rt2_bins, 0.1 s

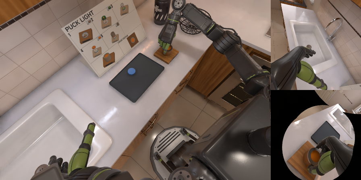R 541 -210 55, 0 1 -100, -40 92 1, 38, tips 15 10 124, 15 82 125, 7 43 74, -10 40 66, -21 39 59. L 305 375 350, 80 -19 -57, 0 -95 32, 96, tips 15 12 123, 21 -106 124, 4 -106 125, -13 -107 122, -28 -104 102. Base. Camera 183 267 684, 38 -24 -90, -62 -78 -5

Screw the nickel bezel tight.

0 128 128 127 128 128 117 200 129 135 127 129 121 127 128 128 127 128 128 127 128 128 128 128 128 128 128 128 128 0 128 128 128 128 128 128 128 128 128 128 128 128 128 128 128 128 128 128
